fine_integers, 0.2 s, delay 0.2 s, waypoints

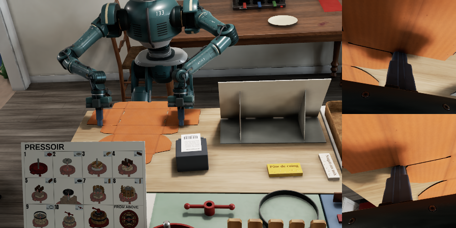R 578 -194 16, 42 -1 -91, 3 100 0, 0. L 588 184 18, 41 -1 -91, 2 100 0, 0. Base. Camera 2120 410 1021, -84 -15 -52, -11 99 -9
57761,-19448,1643,362,27112,-57,0,58762,18358,1759,270,27157,-60,0,0,0,0

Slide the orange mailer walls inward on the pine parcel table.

55585,-19432,1173,154,27187,-57,30,55975,18700,1723,854,27544,-220,30,2,-22,-1
